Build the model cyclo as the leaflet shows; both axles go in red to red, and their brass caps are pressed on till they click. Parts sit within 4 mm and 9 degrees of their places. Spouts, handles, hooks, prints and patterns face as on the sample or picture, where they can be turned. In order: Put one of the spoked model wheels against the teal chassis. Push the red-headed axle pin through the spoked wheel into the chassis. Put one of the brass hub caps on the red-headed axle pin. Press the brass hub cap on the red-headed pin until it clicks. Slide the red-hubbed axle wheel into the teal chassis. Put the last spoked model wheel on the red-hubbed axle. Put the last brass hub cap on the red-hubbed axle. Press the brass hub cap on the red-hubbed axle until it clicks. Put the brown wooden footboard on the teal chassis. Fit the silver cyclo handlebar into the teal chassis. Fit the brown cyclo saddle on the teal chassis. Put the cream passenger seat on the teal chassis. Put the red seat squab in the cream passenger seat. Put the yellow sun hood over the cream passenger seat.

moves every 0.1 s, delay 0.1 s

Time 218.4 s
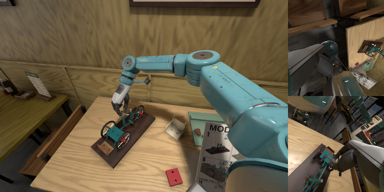C539 R476603349499600499440499420006t515532624i515561626m506545563e548541338 L378585243595500532500400500009t515470624i515436626m506457574e381547174 E464539

Rt500499500m500499503
Rm500498504
Rt500498500i500502500m500499508
Rt500497500i500503500
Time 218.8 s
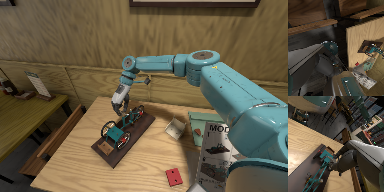C539 R476603349499600499440499420007t515531624i516563626m507543566e548541338 L378585243595500532500400500009t515470624i515436626m506457574e381547174 E464539

hold
Rm500500502
R500499500m500500502
R500495500m500500502
R500490500m500500502
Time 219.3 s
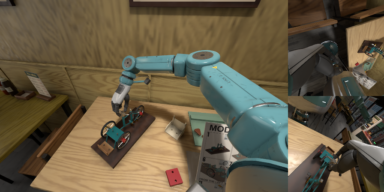C539 R476603349499600499440499420011t515528624i516566626m507543572e548541338 L378585243595500532500400500009t515470624i515436626m506457574e381547174 E464539

R499488500501500500500
R499490499
R499494499
R500498500
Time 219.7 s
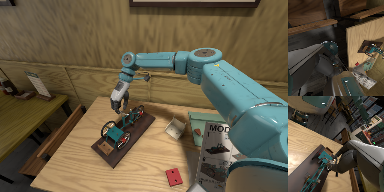C539 R476598349499600500440499420011t515528624i516566626m507543574e549539338 L378585243595500532500400500009t515470624i515436626m506457574e381547174 E464539

hold
Rt500502500i500496500
Rt500505500i500494500
Ri500494500
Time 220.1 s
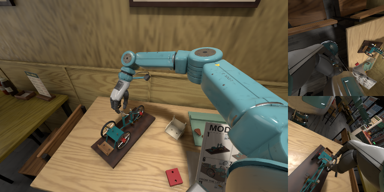C539 R476598349499600500440499420010t515529624i516564626m507543574e549539338 L378585243595500532500400500009t515470624i515436626m506457574e381547174 E464539

Rt500504500i501493500
Rt500504500i501494500
Rt500504500i501493500
Rt500504500i501493499
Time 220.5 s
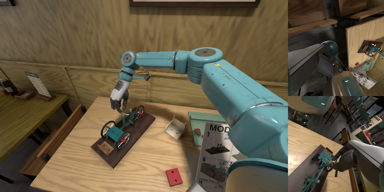C539 R476598349499600500440499420001t515534624i516556626m507543574e549539338 L378585243595500532500400500009t515470624i515436626m506457574e381547174 E464539

Rt499504500i500495499
Rt500504500
Rt500504500
Rt500505500
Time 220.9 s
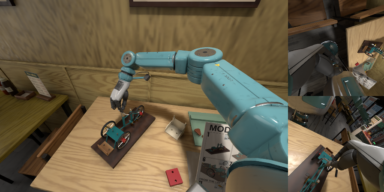C539 R476598349499600500440499420000t515538625i517552626m507543574e549539338 L378585243595500532500400500009t515470624i515436626m506457574e381547174 E464539

Rt500502499i500497499
Rt500504498i501494498m500500499
Rt500504498m500500497
R500502500
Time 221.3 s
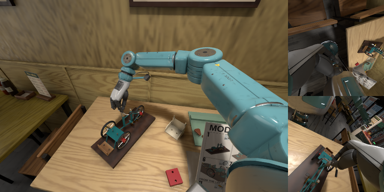C539 R476598349499600500440499420000t515539624i517551625m507543573e549539338 L378585243595500532500400500009t515470624i515436626m506457574e381547174 E464539

R500503500i501496499m500500497
R500503500m500500497
R500503499
R500504499500500499500
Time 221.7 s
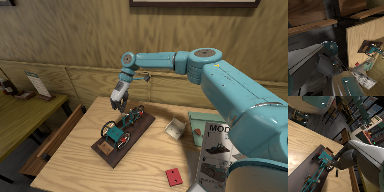C539 R476599349499600500440499420000t515539624i517551625m507544569e549539338 L378585243595500532500400500009t515470624i515436626m506457574e381547174 E464539

R501505500
R501506501t501506498i501494498
R500506501t501510497i501490496m500500499
R500506500t501511497i501489496m500500497
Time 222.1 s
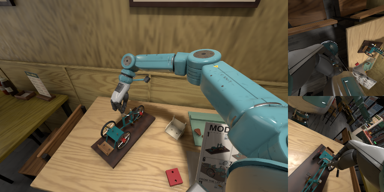C538 R476601349500600500440500420000t515540624i517550625m507544569e548540338 L378585243595500532500400500009t515470624i515436626m506457574e381547175 E464539

R500506500
R501506501i502489496m500500497
R501507500i502490496m500501497
Rt502511497i502488496
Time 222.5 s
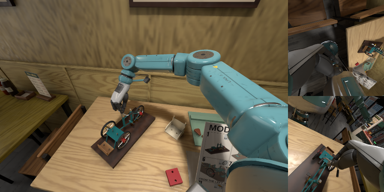C538 R476601350500600500440500420000t514541624i517550625m507544565e548541338 L378585243595500532500400500009t515470624i515436626m506457574e381547175 E464539

Rt501506499i500496499m500501499
R500502501t502513496i502488495m500500502
R500497501t502511497i502491497m500500501
R499488500t502512496i502489496
